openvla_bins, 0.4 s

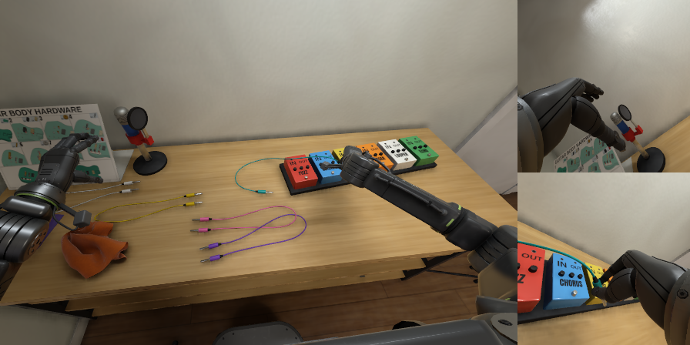R 288 -31 698, 10 37 93, 36 -88 31, 3, tips 16 27 105, 13 48 106, 6 38 52, -9 36 47, -18 35 43. L -377 -29 470, -1 -19 98, 1 98 19, 81, tips 13 10 103, 18 -89 104, 3 -89 105, -11 -90 102, -24 -88 86. Base. Head -6 49. Camera 659, 0 -65 -76

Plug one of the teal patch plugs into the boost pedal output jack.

149 104 145 146 114 181 0 128 131 127 129 125 127 128 128 129 128 128 128 128 128 128 128 128 128 128 128 128 255 128 128 128 128 128 128 128 128 128 128 128 128 128 128 128 128 128 128 128 128
